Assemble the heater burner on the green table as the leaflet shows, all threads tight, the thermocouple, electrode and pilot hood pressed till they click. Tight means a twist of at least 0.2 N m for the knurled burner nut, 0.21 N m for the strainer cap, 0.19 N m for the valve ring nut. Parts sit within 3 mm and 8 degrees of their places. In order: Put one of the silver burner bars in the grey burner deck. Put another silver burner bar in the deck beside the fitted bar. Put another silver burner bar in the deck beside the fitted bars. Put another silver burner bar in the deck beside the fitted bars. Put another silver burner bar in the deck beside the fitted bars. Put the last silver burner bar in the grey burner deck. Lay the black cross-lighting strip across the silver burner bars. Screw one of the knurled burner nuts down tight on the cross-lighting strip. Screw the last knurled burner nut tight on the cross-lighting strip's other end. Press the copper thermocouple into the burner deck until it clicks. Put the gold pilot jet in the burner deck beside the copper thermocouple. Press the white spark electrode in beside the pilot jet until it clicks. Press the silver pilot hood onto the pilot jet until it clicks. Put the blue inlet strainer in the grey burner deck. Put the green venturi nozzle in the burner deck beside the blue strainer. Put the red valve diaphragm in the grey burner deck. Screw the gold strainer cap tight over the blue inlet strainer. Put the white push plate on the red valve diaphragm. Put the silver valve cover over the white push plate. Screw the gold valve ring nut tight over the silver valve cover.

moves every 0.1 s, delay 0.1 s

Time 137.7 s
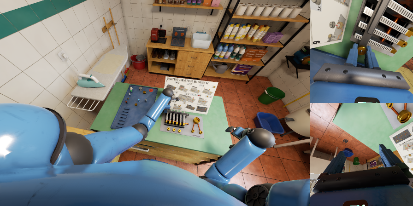C555 R624654297530590531429500571094e563652236 L525692363500600500493500400023e481638296

L500500499500558500500
L500500499500558500500
L500500499499559500500
L500500499499559500500
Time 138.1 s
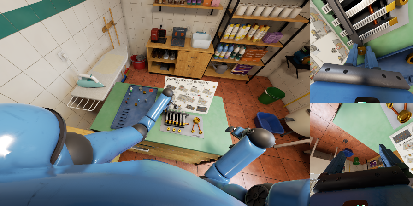C555 R624654297530590531429500571094e563652236 L525692363500600501418500442023e481638296

L500500499499558500500
L500500499499558500500
L500500499499558500500
L500500499500559500500
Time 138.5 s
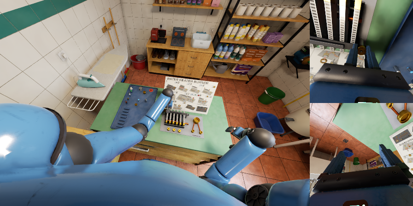C555 R624654297530590531429500571094e563652236 L525692363500600500404500527023e481638296

L500500499500559500500
L500500499500558500500
L500500499500558500500
L500500499500559500500
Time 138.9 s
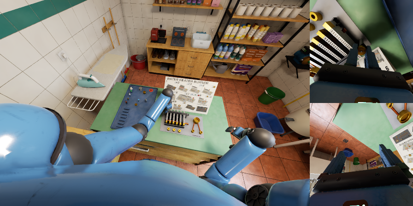C555 R624654297530590531429500571094e563652236 L525692363500600500460500592023e481638296

L500500499500559500500
L500500499500559500500
L500500499500558500500
L500500499500558500500
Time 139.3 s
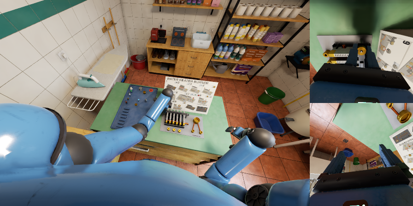C555 R624654297530590531429500571094e563652236 L525692363501600500546500589023e481638296

L500500499500558500500
L500500499500559500500
L500500499500559500500
L500500499500555500500
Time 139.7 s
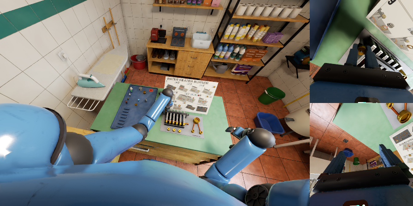C555 R624654297530590531429500571094e563652236 L525692363500600500595500531023e481638296

L500500499500547500500
L500500499500533500500
L500500499500516500500
hold
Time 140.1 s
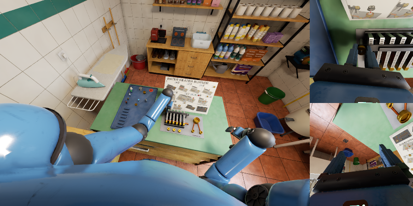C555 R624654297530590531429500571094e563652236 L525692363500600500592500461023e481638296

hold
L500500499500499500510
L500500499500499500509
hold
hold
